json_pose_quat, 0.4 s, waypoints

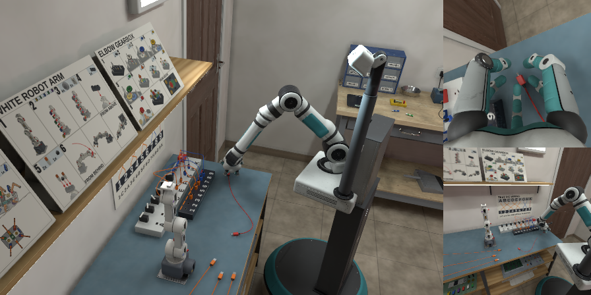R 576 104 54, 37 -57 -73, -40 61 -68, 46, tips 0 -31 146, 29 -10 147, 18 25 147, -19 26 147, -29 -9 147. Base. Camera -298 1647 1289, 44 -72 -53, -84 -55 5
{"arm": {"position": [0.576, 0.104, 0.054], "rotation": [0.103, -0.268, 0.891, -0.351], "gripper": 0.046, "thumb": [0.000, -0.031, 0.146], "index": [0.029, -0.010, 0.147], "middle": [0.018, 0.025, 0.147], "ring": [-0.019, 0.026, 0.147], "little": [-0.029, -0.009, 0.147]}, "base": [0.000, 0.000, 0.000]}

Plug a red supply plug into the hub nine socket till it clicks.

{"arm": {"position": [0.588, 0.107, 0.033], "rotation": [0.110, -0.275, 0.890, -0.348], "gripper": 0.047, "thumb": [0.000, -0.030, 0.146], "index": [0.029, -0.009, 0.147], "middle": [0.018, 0.024, 0.147], "ring": [-0.018, 0.024, 0.147]}}
